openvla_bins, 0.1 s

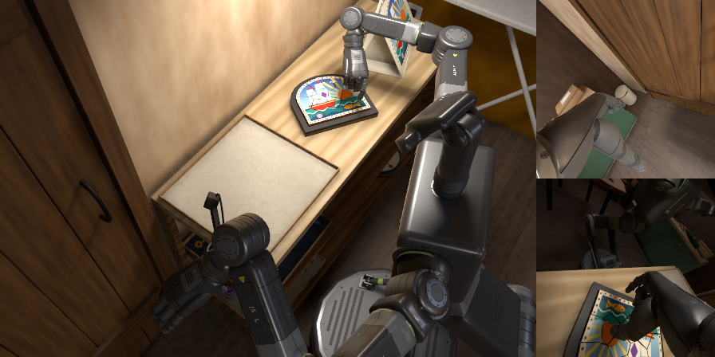R 286 -292 1595, 1 57 82, 13 81 -57, 46, tips 15 5 125, 15 88 126, 6 43 73, -10 40 64, -21 39 58. L -141 226 913, 2 57 82, 93 -31 19, 96, tips 15 12 123, 21 -106 124, 4 -106 125, -13 -107 122, -28 -104 102. Base. Camera 1240, -1 -57 -82

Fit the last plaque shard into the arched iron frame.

112 127 120 128 109 101 182 128 125 127 128 132 127 128 128 128 128 128 128 128 128 128 127 128 128 128 128 128 255 128 128 128 128 128 128 128 128 128 128 128 128 128 128 128 128 128 128
